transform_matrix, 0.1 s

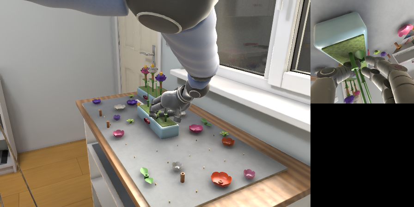R 706 -145 87, -9 78 -62, -90 20 38, 4, tips 0 -14 176, 15 16 178, -15 8 178. Base. Camera 261 -943 469, 44 83 -35, 88 -47 0
matrix: -0.422 -0.902 -0.092 0.706 -0.598 0.200 0.776 -0.145 -0.682 0.383 -0.623 0.087; gripper: 0.004; thumb: 0.000 -0.014 0.176; index: 0.015 0.016 0.178; middle: -0.015 0.008 0.178
base: 0.000 0.000 0.000

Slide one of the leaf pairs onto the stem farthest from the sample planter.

matrix: -0.424 -0.901 -0.094 0.706 -0.599 0.201 0.775 -0.144 -0.679 0.385 -0.625 0.089; gripper: 0.000; thumb: 0.000 -0.011 0.176; index: 0.015 0.012 0.178; middle: -0.015 0.009 0.177
